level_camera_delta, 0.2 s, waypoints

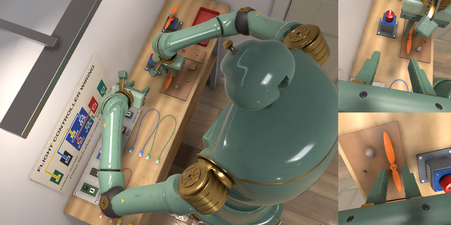R -95 1370 674, 1 100 0, -92 1 39, 25. L -199 1266 566, 28 71 64, 92 0 -39, 50. Base. Camera 1427, -7 94 34, 100 7 0

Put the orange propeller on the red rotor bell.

R502508498 L500500500 B500500500
